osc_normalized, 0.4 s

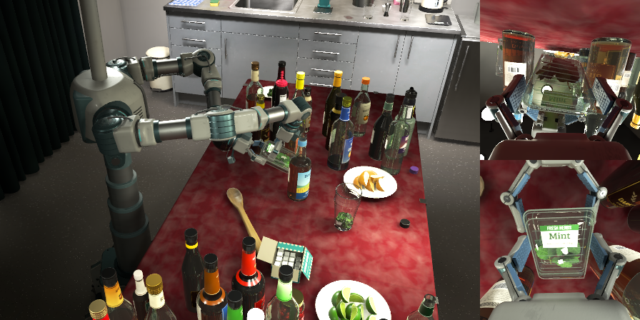R 593 -107 1010, -32 24 -92, 44 89 8, 87. L 574 -98 983, 84 -40 -38, 40 91 -8, 96. Camera 215 -1507 1963, 14 81 -57, 98 -17 0

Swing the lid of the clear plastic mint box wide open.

[0.000, 0.000, 0.000, 0.000, 0.000, 0.000, -0.61, -0.003, 0.004, 0.012, 0.000, 0.000, 0.000, -1.00]
